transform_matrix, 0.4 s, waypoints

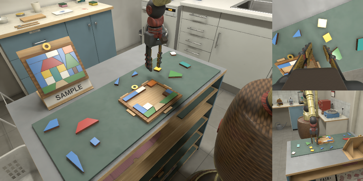R 592 -144 73, 0 1 -100, -47 -88 0, 44. Camera 205 543 545, 46 -62 -63, -82 -57 -4
matrix: 0.881 -0.472 -0.001 0.592 -0.472 -0.881 0.006 -0.144 -0.004 -0.005 -1.000 0.073; gripper: 0.044

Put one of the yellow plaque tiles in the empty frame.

matrix: 0.803 -0.596 0.009 0.664 -0.596 -0.803 0.000 -0.208 0.007 -0.005 -1.000 0.060
